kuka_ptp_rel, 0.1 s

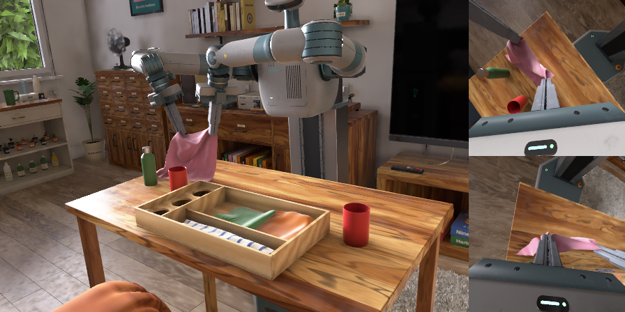R joints 104 55 -100 118 -67 83 -126, 476 -268 154, -20 24 -95, -8 96 26, 2. L joints 100 19 -93 113 102 -68 -26, 477 -105 172, -7 -29 -95, -87 48 -8, 2. Torso joints 602. Base. Camera 1425 802 460, -73 -63 -28, -64 77 -6

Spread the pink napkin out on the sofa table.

R: PTP_REL {A1 -0.56, A2 0.61, A3 -0.19, A4 1.48, A5 -0.82, A6 -0.67, A7 0.76}
R: GRIP(4.3)
L: PTP_REL {A1 -0.40, A2 0.01, A3 -0.58, A4 1.17, A5 -0.72, A6 0.86, A7 1.15}
L: GRIP(0.0)
